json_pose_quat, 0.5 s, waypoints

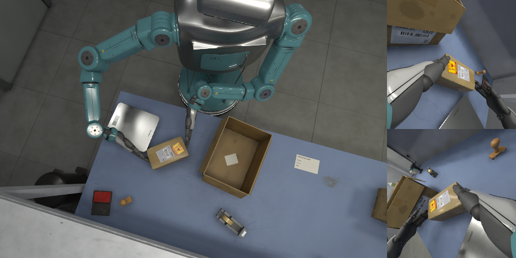R 473 -360 118, -29 93 -21, 82 13 -56, 32, tips 55 104 74, 27 146 94, 4 156 99. L 439 -246 118, 28 -94 -21, -75 -35 56, 32, tips 55 -104 74, 27 -146 94, 5 -156 99. Camera 665 -159 1128, -21 1 -98, 7 100 -1
{"right": {"position": [0.473, -0.360, 0.118], "rotation": [0.596, -0.626, -0.459, -0.204], "gripper": 0.032, "thumb": [0.055, 0.104, 0.074], "index": [0.027, 0.146, 0.094], "middle": [0.004, 0.156, 0.099]}, "left": {"position": [0.439, -0.246, 0.118], "rotation": [0.509, 0.733, -0.256, 0.371], "gripper": 0.032, "thumb": [0.055, -0.104, 0.074], "index": [0.027, -0.146, 0.094], "middle": [0.005, -0.156, 0.099]}}

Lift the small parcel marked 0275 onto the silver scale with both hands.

{"right": {"position": [0.469, -0.353, 0.117], "rotation": [0.605, -0.617, -0.463, -0.197], "gripper": 0.018, "thumb": [0.056, 0.103, 0.075], "index": [0.027, 0.139, 0.102], "middle": [0.005, 0.150, 0.105]}, "left": {"position": [0.439, -0.251, 0.118], "rotation": [0.518, 0.727, -0.261, 0.367], "gripper": 0.016, "index": [0.027, -0.138, 0.101], "middle": [0.004, -0.151, 0.105]}}
